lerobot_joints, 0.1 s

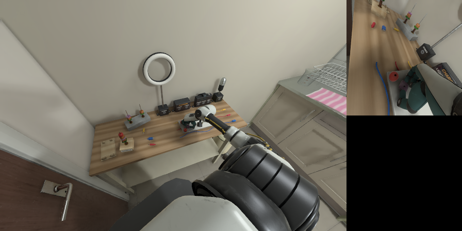R joints -4 48 91 68 -56 -35, 409 -440 9, -1 1 -100, 87 49 0, 12, tips 17 27 107, 18 65 108, 6 44 69, -10 40 61, -21 40 55. Torso joints 455. Base. Head -36 47. Camera 54 -52 697, 55 -39 -74, -59 -81 0
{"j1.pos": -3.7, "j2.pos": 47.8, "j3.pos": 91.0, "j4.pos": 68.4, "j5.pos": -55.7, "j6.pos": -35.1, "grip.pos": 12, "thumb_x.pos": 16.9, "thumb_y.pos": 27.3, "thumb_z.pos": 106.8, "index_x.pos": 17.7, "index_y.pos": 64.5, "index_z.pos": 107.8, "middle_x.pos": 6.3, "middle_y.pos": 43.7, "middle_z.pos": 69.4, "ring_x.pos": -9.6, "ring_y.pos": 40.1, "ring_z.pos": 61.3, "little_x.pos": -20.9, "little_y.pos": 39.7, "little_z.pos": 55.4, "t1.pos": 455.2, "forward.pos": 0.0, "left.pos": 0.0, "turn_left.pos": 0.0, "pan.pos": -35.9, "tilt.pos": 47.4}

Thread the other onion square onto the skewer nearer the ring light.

{"j1.pos": -3.6, "j2.pos": 47.8, "j3.pos": 91.0, "j4.pos": 68.5, "j5.pos": -55.7, "j6.pos": -35.1, "grip.pos": 0, "thumb_x.pos": 17.2, "thumb_y.pos": 32.9, "thumb_z.pos": 104.4, "index_x.pos": 18.8, "index_y.pos": 57.5, "index_z.pos": 105.6, "middle_x.pos": 6.3, "middle_y.pos": 43.7, "middle_z.pos": 66.5, "ring_x.pos": -9.6, "ring_y.pos": 40.1, "ring_z.pos": 58.4, "little_x.pos": -20.4, "little_y.pos": 40.1, "little_z.pos": 54.4, "t1.pos": 455.2, "forward.pos": 0.0, "left.pos": 0.0, "turn_left.pos": 0.0, "pan.pos": -35.8, "tilt.pos": 47.4}
